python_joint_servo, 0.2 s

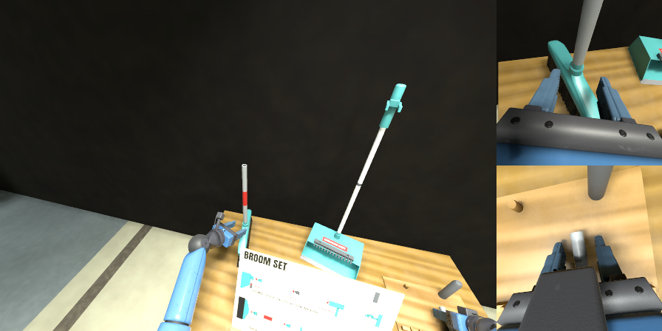R joints 68 29 51 29 -63 -63, 390 -725 21, 52 -13 -85, -25 -97 0, 46. L joints -6 13 86 42 -49 134, 668 46 161, 68 -57 -46, -63 -77 2, 56. Torso joints 488. Base. Head 0 34. Camera 119 0 876, 82 0 -57, 0 -100 0
right.servo_j([1.186, 0.514, 0.895, 0.502, -1.106, -1.094])
right.gripper.move(0.046)
left.servo_j([-0.098, 0.229, 1.497, 0.725, -0.853, 2.333])
left.gripper.move(0.056)
torso.move(0.488)
base.move(0.000, 0.000, 0.000)
head.move(0.002, 0.601)

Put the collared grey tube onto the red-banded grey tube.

right.servo_j([1.187, 0.512, 0.900, 0.502, -1.109, -1.093])
right.gripper.move(0.006)
base.move(0.000, 0.000, 0.001)
head.move(0.005, 0.602)
